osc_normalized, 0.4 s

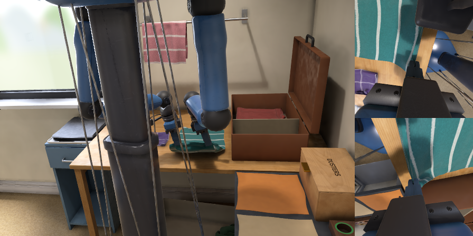R 312 -131 861, 9 -25 -96, 98 21 4, 3. L 282 11 861, 7 -18 -98, -98 -21 -4, 2. Base. Camera -895 -507 1516, 85 37 -38, 37 -93 -8

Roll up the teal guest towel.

[-0.010, -0.002, -0.013, 0.000, 0.000, 0.000, 0.91, -0.009, -0.005, -0.014, 0.000, 0.000, 0.000, 0.90, 0.000, 0.000, 0.000]
